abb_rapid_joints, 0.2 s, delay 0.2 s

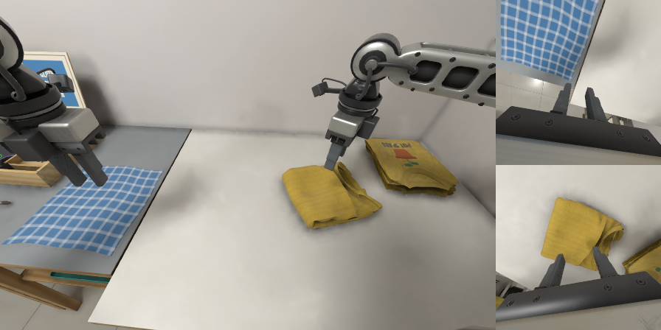R joints 101 63 -96 109 -84 92 7, 414 -288 934, 0 0 -100, 62 -78 0, 53. L joints 114 50 -103 110 -74 91 46, 407 205 981, 0 0 -100, -21 -98 0, 28. Torso joints 351. Base. Head -12 43. Camera 121 -17 1229, 72 -15 -68, -21 -98 0
T_ROB_R: MoveAbsJ [100.6,63.3,-95.6,109.0,-84.2,92.2,7.0], vmax, fine, tool0;
T_ROB_R: g_MoveTo 52.8;
T_ROB_L: MoveAbsJ [113.6,50.4,-102.6,110.1,-73.9,90.5,45.8], vmax, fine, tool0;
T_ROB_L: g_MoveTo 27.8;
Set_torso [350.7];
Set_base [0.0,0.0,0.0];
Set_head [-12.0,42.9];

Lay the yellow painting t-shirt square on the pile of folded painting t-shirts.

T_ROB_R: MoveAbsJ [98.9,59.0,-96.9,112.7,-87.2,90.7,26.3], vmax, fine, tool0;
